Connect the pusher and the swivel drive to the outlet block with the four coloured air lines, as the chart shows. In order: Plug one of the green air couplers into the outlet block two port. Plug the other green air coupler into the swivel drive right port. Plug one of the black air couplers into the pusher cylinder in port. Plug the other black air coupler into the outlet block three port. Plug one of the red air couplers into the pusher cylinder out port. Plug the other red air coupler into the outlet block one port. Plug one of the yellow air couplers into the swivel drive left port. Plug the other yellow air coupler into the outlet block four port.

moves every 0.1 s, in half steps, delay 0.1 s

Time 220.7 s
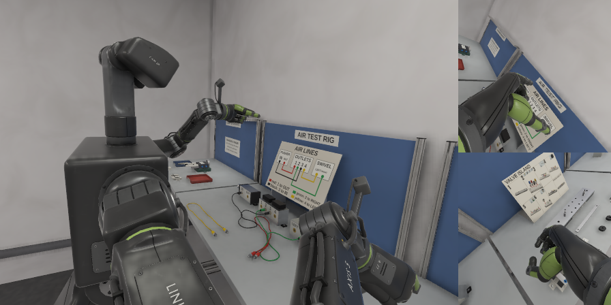C511 R575578353531565569580521444012t517528606i517566608m506544574r490540566l479539559e505550269 L526505495598518509508510401072t515512623i516395624m506457575r490460567l479462562e437547514

L500518500504510501500i500512501r500500499
L501536498507522504500t500487501i500512499
L503556495509534506500i500511490
L506572491513544507500t500497498i501514483
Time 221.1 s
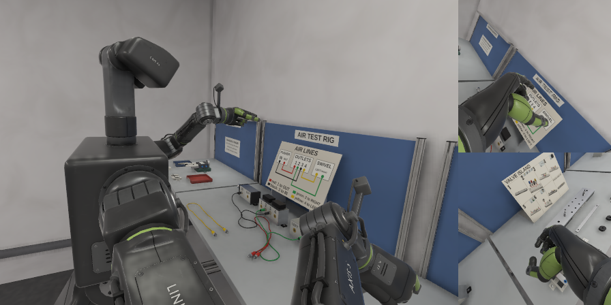C511 R576578353531565570580521444012t517528606i517566608m506544574r490540566l479539559e505550269 L527510493598520499496514401050t515498625i515409625m506457575r490460566l478461559e433549515

L508580486514552508500t500494493i501511484
L508584484516554510500t500490486i501510491e446508500
L510586484516554510500t500489484i501510498e461500498
L511586482516554510500t500490487i501510500
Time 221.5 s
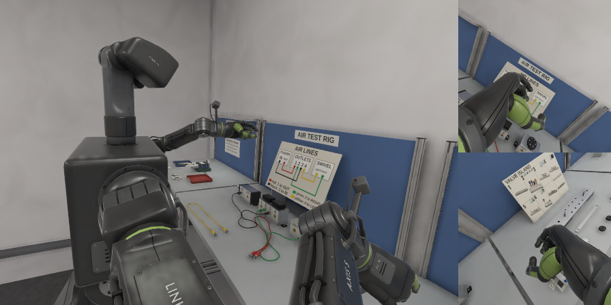C511 R575578353531565569580521444012t517528606i517566608m506544574r490540566l479539559e505550269 L530527488590529467460523411033t516489616i516425608m506457575r490460566l478461559e413553515

R503502511 L511586480516554510500t501490494i501505500
L510576486514550510500t501490498i500504500
L508562492511540507500t500497499i500501499m500500499
L506552493511534507500t500497498i501507497m500500498r500500499l501499499
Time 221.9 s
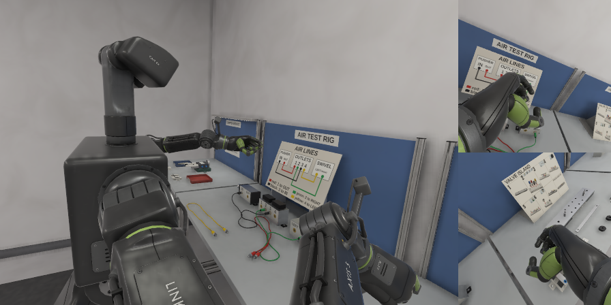C511 R576578353531565569580521444012t517528606i517566608m506544574r490540566l479539559e505550269 L532543483570539441429528435017t516477607i517433608m506457575r490460566l478461559e406551515

L505552495511532507500t500499500i500501500m500499500r500500501l501500500
L505550495511534507500t501497500m500500501
L506552493511534507500t501497500m500500501r500500501
L509554490511534507500t501494498i501506498m500500499r500500498l500500499e563546496
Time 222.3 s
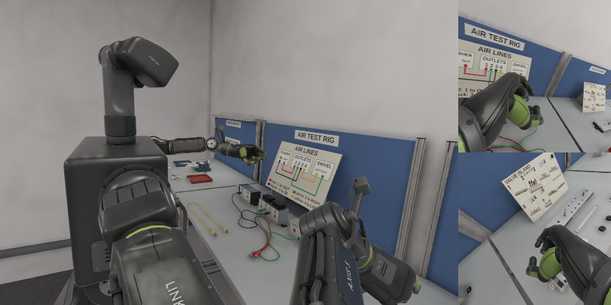C511 R575578353531565569580521444012t517528606i517566608m506544574r490540566l479539559e505550269 L534553479553547429415528455014t517474606i517435608m506457574r490460566l479461559e410552515

L510564484513542507500t500498500i500499500m500499500r500500499l500499500
L514576479514550508500i500499500m500500501
L514580477516554508500m500500501r500500501l500500501
L515582475516554508500
